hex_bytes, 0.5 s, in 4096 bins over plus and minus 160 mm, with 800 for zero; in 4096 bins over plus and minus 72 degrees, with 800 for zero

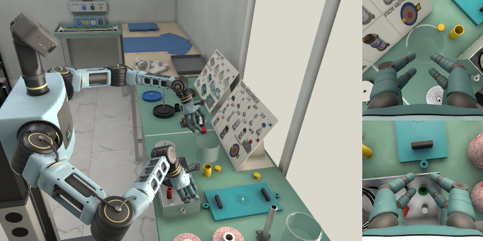R 63 810 755, 47 88 6, 11 0 -99, 28, tips 19 -23 131, 19 21 131, -19 20 135, -19 -22 134. L 106 745 1119, 43 86 -27, -53 0 -85, 26, tips 19 21 131, 19 -21 132, -19 -21 131, -19 21 131. Base. Camera 885, 2 54 84, 100 -3 0

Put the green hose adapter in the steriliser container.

84E801777800800800CCC7DC8377E780080080080080D8058008008007FE7FB802800800800B628008278008007D97FF8007D980180081B7F9800800800
